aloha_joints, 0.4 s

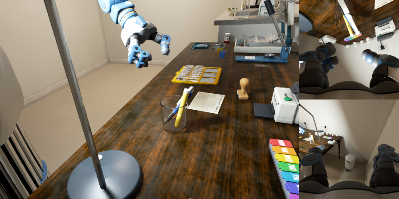R joints 48 32 4 105 62 83 -59, 440 -301 417, 45 89 -7, 89 -45 3, 115, tips 0 -72 116, 15 70 117, -15 70 117. L joints 101 29 8 123 -79 -42 -89, 150 590 221, 67 29 -68, -29 95 11, 51, tips 0 37 111, 15 -36 112, -15 -36 112. Torso joints 293. Camera 640 392 354, -84 29 -46, 37 93 -8
[1.764, 0.505, 0.145, 2.148, -1.382, -0.739, -1.546, 0.44, 0.000, 0.037, 0.111, 0.015, -0.036, 0.112, -0.015, -0.036, 0.112, 0.845, 0.550, 0.069, 1.831, 1.088, 1.455, -1.027, 1.00, 0.000, -0.072, 0.116, 0.015, 0.070, 0.117, -0.015, 0.070, 0.117, 0.293]

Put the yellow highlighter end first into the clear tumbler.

[1.804, 0.426, 0.118, 2.191, -1.474, -0.784, -1.479, 0.53, 0.000, 0.042, 0.112, 0.015, -0.041, 0.113, -0.015, -0.041, 0.114, 0.845, 0.549, 0.069, 1.831, 1.088, 1.454, -1.026, 1.00, 0.000, -0.072, 0.116, 0.015, 0.070, 0.117, -0.015, 0.070, 0.117, 0.293]
